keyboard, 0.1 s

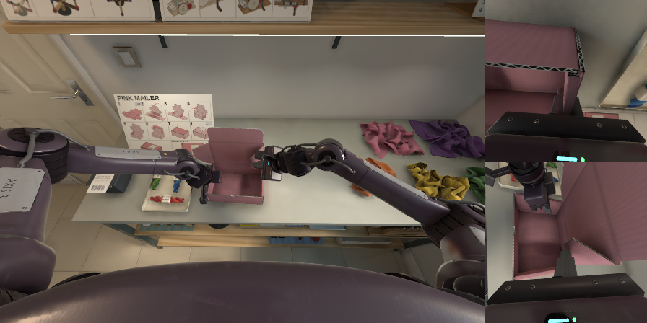R 53 549 373, -47 76 45, 12 -46 88, 0. L -133 675 397, 6 87 49, -100 2 9, 9. Base. Head 0 54. Camera 1561, 0 82 58, 100 0 0

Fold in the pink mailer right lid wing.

R> a6 w13 i1 e3 l3 z3 L> x3
